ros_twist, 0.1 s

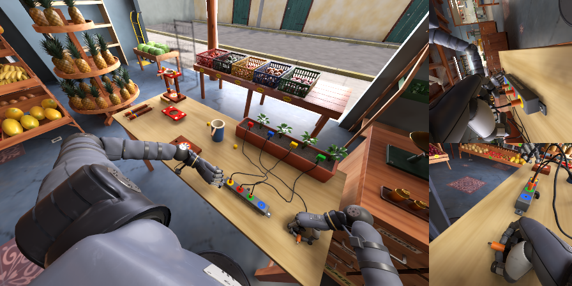R 408 -148 796, -46 -3 -89, -7 100 0, 6, tips 18 31 106, 18 59 107, 7 44 74, -10 40 66, -21 40 59. L 413 224 890, 69 -49 -53, 55 83 -5, 18, tips 16 -24 107, 17 -69 108, 7 -44 68, -10 -41 60, -22 -41 54. Base. Camera 114 48 1477, 55 41 -73, 60 -80 0

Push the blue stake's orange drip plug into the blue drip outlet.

right_twist: {linear: {x: 0.000, y: 0.000, z: 0.000}, angular: {x: 0.00, y: 0.00, z: 0.00}}
right_gripper: {position: 0.001}
right_thumb: {thumb_x: 0.000, thumb_y: 0.000, thumb_z: 0.000}
right_index: {index_x: 0.000, index_y: 0.000, index_z: 0.000}
right_middle: {middle_x: 0.000, middle_y: 0.000, middle_z: 0.000}
right_ring: {ring_x: 0.000, ring_y: 0.000, ring_z: 0.000}
right_little: {little_x: 0.000, little_y: 0.000, little_z: 0.000}
left_twist: {linear: {x: -0.062, y: 0.198, z: 0.115}, angular: {x: 0.30, y: 0.63, z: 0.21}}
left_gripper: {position: 0.038}
left_thumb: {thumb_x: -0.001, thumb_y: 0.014, thumb_z: 0.010}
left_index: {index_x: 0.000, index_y: 0.000, index_z: 0.000}
left_middle: {middle_x: 0.000, middle_y: 0.001, middle_z: 0.010}
left_ring: {ring_x: 0.000, ring_y: 0.000, ring_z: 0.000}
left_little: {little_x: 0.004, little_y: 0.010, little_z: 0.015}
cmd_vel: {linear: {x: 0.000, y: 0.000}, angular: {z: 0.00}}
